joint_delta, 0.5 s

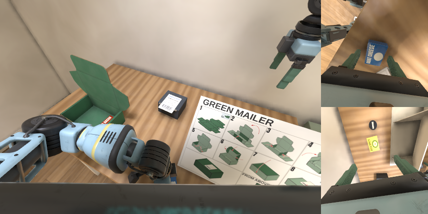R joints 103 54 -75 83 90 -109 -43, 495 -391 1171, 0 -1 -100, -95 32 0, 108. L joints 71 17 -97 121 -124 82 -160, 243 -19 885, 1 -17 -98, 100 7 0, 78. Torso joints 512. Base. Head 1 47. Camera 99 1 1436, 68 1 -74, 1 -100 0

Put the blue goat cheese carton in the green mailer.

L495501494495492493498470 B500500500 E501500
